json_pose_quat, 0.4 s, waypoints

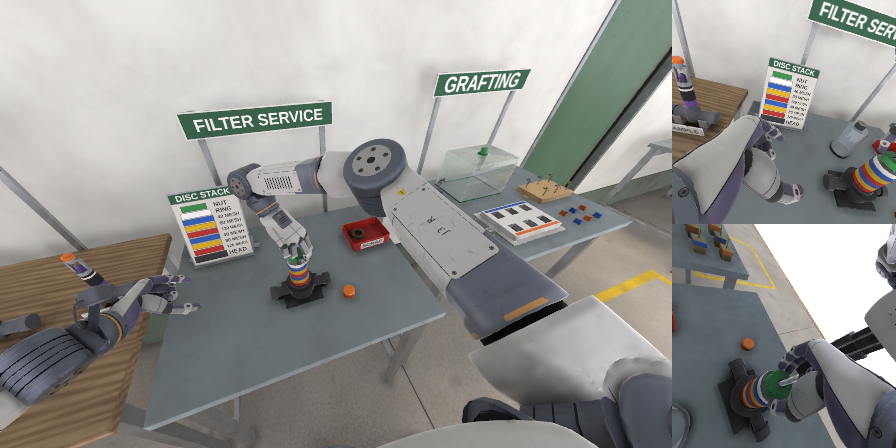R 559 -65 186, 0 0 -100, -81 -58 0, 44, tips 15 17 124, 23 76 126, 6 76 125, -10 40 66, -21 39 59. L 515 192 193, 26 -72 -64, -94 -33 -1, 49, tips 15 -3 124, 15 -90 126, 6 -43 74, -10 -40 66, -21 -39 60. Base. Camera 130 -29 649, 71 -26 -65, -34 -94 0
{"right": {"position": [0.559, -0.065, 0.186], "rotation": [0.002, -0.890, 0.457, 0.001], "gripper": 0.044, "thumb": [0.015, 0.017, 0.124], "index": [0.023, 0.076, 0.126], "middle": [0.006, 0.076, 0.125], "ring": [-0.010, 0.040, 0.066], "little": [-0.021, 0.039, 0.059]}, "left": {"position": [0.515, 0.192, 0.193], "rotation": [0.242, 0.739, -0.524, 0.347], "gripper": 0.049, "thumb": [0.015, -0.003, 0.124], "index": [0.015, -0.090, 0.126], "middle": [0.006, -0.043, 0.074], "ring": [-0.010, -0.040, 0.066], "little": [-0.021, -0.039, 0.060]}, "base": [0.000, 0.000, 0.000]}

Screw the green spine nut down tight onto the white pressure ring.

{"right": {"position": [0.559, -0.065, 0.185], "gripper": 0.022, "thumb": [0.017, 0.035, 0.122], "index": [0.023, 0.068, 0.125], "middle": [0.006, 0.068, 0.124], "ring": [-0.010, 0.040, 0.063], "little": [-0.021, 0.039, 0.057]}, "left": {"position": [0.515, 0.192, 0.192], "gripper": 0.048, "thumb": [0.015, -0.002, 0.124]}}
